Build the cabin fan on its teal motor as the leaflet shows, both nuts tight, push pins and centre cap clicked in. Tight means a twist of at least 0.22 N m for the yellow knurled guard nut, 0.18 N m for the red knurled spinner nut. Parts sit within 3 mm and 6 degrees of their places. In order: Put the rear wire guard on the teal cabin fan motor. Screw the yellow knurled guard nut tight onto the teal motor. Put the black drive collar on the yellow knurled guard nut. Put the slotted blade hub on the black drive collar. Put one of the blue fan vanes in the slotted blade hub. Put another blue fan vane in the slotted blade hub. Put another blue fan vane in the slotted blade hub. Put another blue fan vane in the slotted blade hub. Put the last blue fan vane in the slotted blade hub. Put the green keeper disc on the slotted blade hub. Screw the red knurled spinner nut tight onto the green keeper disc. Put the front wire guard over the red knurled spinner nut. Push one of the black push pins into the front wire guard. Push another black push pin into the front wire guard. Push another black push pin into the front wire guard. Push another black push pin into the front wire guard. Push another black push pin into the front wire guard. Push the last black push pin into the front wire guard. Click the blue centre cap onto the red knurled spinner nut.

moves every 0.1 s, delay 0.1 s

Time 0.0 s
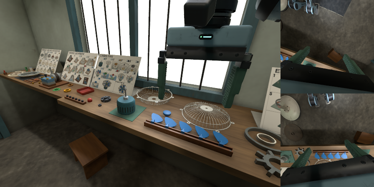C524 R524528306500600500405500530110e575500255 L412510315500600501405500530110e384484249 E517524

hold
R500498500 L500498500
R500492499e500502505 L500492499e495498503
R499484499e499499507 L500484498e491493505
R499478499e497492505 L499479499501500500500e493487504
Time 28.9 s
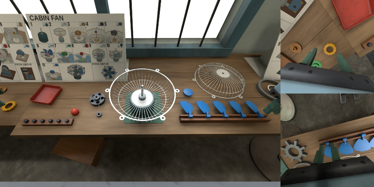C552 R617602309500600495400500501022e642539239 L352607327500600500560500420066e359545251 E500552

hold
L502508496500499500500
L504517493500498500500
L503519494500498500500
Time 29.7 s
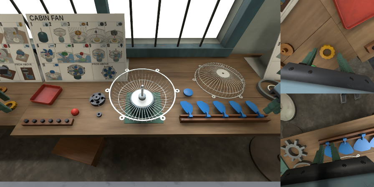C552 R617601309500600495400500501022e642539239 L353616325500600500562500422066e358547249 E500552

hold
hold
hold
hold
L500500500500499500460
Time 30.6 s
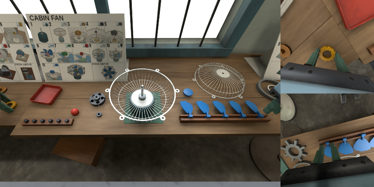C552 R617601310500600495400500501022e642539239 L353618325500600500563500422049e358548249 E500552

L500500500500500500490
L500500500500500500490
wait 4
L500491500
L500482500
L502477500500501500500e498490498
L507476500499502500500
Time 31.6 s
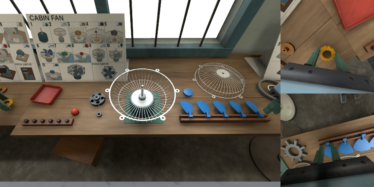C552 R617601309500600495400500501022e642539239 L354613325500600500563500422049e358547249 E500552

L519476500499503500500
L533479500500506500500
L547483499500509500500
L557486499500510499500
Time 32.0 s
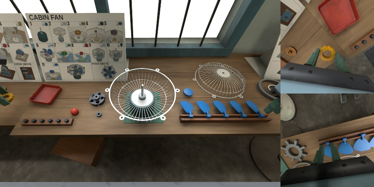C552 R617601309500600496400500501022e642539239 L368602324499600500555500417049e358543248 E500552

L562486499500511499500
L562486499499512499500e508497517
L563486499499512500500e511495523
L562486499500512500500e513495525
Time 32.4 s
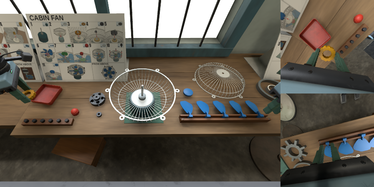C552 R617601310500600496400500501022e642539239 L395596324500600500540500408049e361542256 E500552

L562487499500511499500e515497526
L562486499500511499500e520496531
L561487499499512500500e523496533
L562486499500512500500e527495534
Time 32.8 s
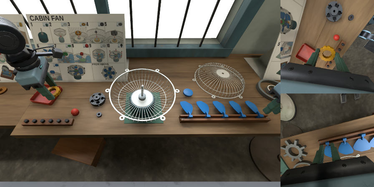C552 R617601309500600495400500501022e642539239 L419591324500600500525500403049e367541265 E500552

L562485499500511499500e530494533
L561486499500511499500e536494534
R500501500 L561487499500512500500e539494533
L562486499500512500500e544492532
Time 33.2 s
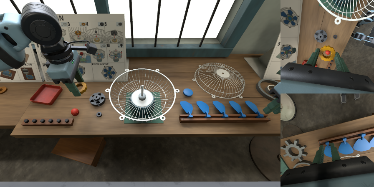C552 R617601310500600495400500501022e642539239 L450584324500600500505500400049e385538284 E500552

L562486499500511499500e545492528
L561486499500511499500e549490525
L561487499500512500500
L561488500501512500500
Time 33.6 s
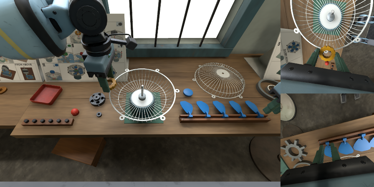C552 R617602310500600496400500501022e642539239 L478578324500600499487499401049e407534296 E500552

L555491499501510499500
L547495499500508499500
L530502499500506499500
L515506500
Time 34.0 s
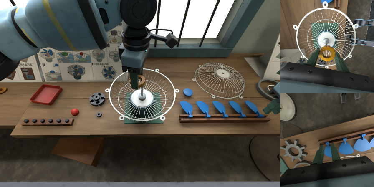C552 R617602310500600495400500501022e642539239 L497575323500600500475500403049e423532300 E500552

L505505501500501500500
L502502500
hold
hold
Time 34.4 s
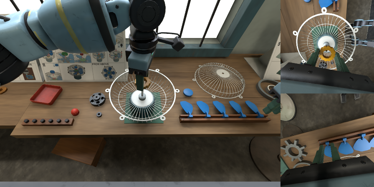C552 R617602310500600495400500501022e642539239 L499577323500600500473500404049e427533300 E500552

L499500500
hold
hold
hold
L500510501e499502500
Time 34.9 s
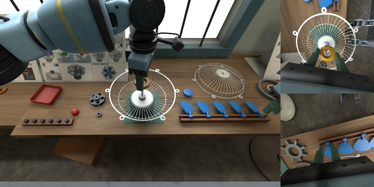C552 R617602310500600495400500501022e642539239 L499577323500600500473500404049e427533300 E500552

L500521501e497507500
L500526501
L500527502
L499525502
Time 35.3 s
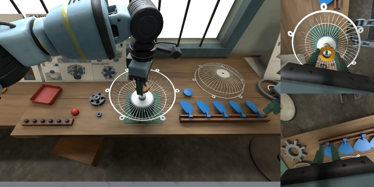C552 R617601310500600495400500501022e642539239 L499586324500600500473500404049e426538300 E500552

L499522501
L500516501
L500510500
L500508500
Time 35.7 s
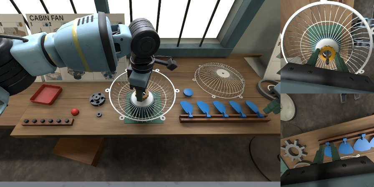C552 R617601310500600495400500501022e642539239 L499594324500600500473500404049e426542300 E500552

L500507500
hold
hold
L499501500500500500500
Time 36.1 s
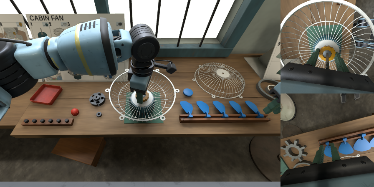C552 R617601310500600496400500501022e642539239 L499597324500600500473500404049e426543300 E500552

hold
hold
L499501501500523500500
L499502501500547500500e500498500
L499502501501555500500
